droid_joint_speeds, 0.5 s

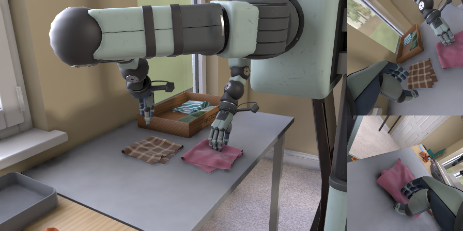R joints 100 24 1 116 -34 -2 -117, 310 -139 754, 1 9 -100, 0 100 9, 30, tips 13 20 104, 18 63 105, 3 62 105, -11 62 102. L joints 93 55 75 125 36 12 -85, 427 95 912, 5 -8 -100, -54 84 -9, 40, tips 12 -13 104, 18 -66 105, 3 -65 106, -10 -66 102. Torso joints 743. Base. Camera -142 781 1223, 54 -77 -33, -83 -56 -4

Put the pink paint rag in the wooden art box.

[-0.01, 0.00, 0.01, 0.00, -0.01, 0.00, 0.00, 0.93, 0.003, 0.042, -0.009, -0.002, -0.023, -0.004, 0.000, -0.013, -0.003, 0.000, -0.013, 0.000, 0.00, 0.00, 0.00, 0.00, 0.00, 0.00, 0.00, 0.50, 0.000, 0.000, 0.000, 0.000, 0.000, 0.000, 0.000, 0.000, 0.000, 0.000, 0.000, 0.000, 0.000, 0.000, 0.000, 0.000]
